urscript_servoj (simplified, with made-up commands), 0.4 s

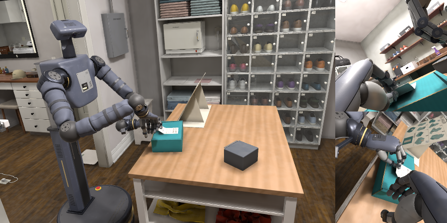R joints 48 38 -36 88 84 -88 -53, 546 -195 980, 2 -3 -100, 9 100 -3, 30, tips 15 24 124, 21 69 125, 4 69 125, -12 70 122, -28 72 109. L joints 44 6 -92 87 130 96 -77, 561 -37 938, 84 11 -52, -51 -17 -85, 0, tips 15 -40 123, 23 -50 125, 7 -52 124, -10 -43 56, -22 -42 51. Torso joints 750. Base. Camera 956 -1265 1523, -25 90 -36, 97 24 -7
right: servoj([0.8410, 0.6692, -0.6360, 1.5401, 1.4606, -1.5316, -0.9201])
right: rq_move(176)
right: set_thumb([0.015, 0.024, 0.124])
right: set_index([0.021, 0.069, 0.125])
right: set_middle([0.004, 0.069, 0.125])
right: set_ring([-0.012, 0.070, 0.122])
right: set_little([-0.028, 0.072, 0.109])
left: servoj([0.7642, 0.1113, -1.6060, 1.5101, 2.2645, 1.6753, -1.3421])
left: rq_move(255)
left: set_thumb([0.015, -0.040, 0.123])
left: set_index([0.023, -0.050, 0.125])
left: set_middle([0.007, -0.052, 0.124])
left: set_ring([-0.010, -0.043, 0.056])
left: set_little([-0.022, -0.042, 0.051])
set_torso([0.750])
set_base([0.000, 0.000, 0.0000])

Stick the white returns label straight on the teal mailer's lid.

right: servoj([0.8643, 0.6246, -0.6571, 1.5064, 1.4362, -1.5246, -0.9109])
right: rq_move(177)
right: set_thumb([0.015, 0.025, 0.125])
right: set_little([-0.027, 0.071, 0.109])
left: servoj([0.7644, 0.1115, -1.6055, 1.5106, 2.2658, 1.6746, -1.3427])
left: set_thumb([0.017, -0.048, 0.120])
left: set_index([0.021, -0.043, 0.122])
left: set_middle([0.006, -0.047, 0.121])
left: set_ring([-0.011, -0.043, 0.055])
left: set_little([-0.022, -0.041, 0.051])
set_base([0.000, 0.000, -0.0001])
